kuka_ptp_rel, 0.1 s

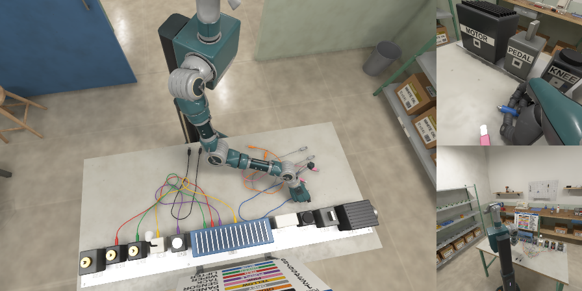R joints 24 12 -25 68 -5 -49 75, 657 -125 -5, 26 32 -91, 79 -62 0, 0, tips 18 34 105, 19 57 107, 7 43 70, -10 40 62, -21 40 56. Torso joints 807. Base. Camera 391 -537 1142, -19 34 -92, 87 50 1

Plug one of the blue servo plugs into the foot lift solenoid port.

GRIP(0.0)
SET_little({little_x -0.1, little_y 0.5, little_z -1.1})
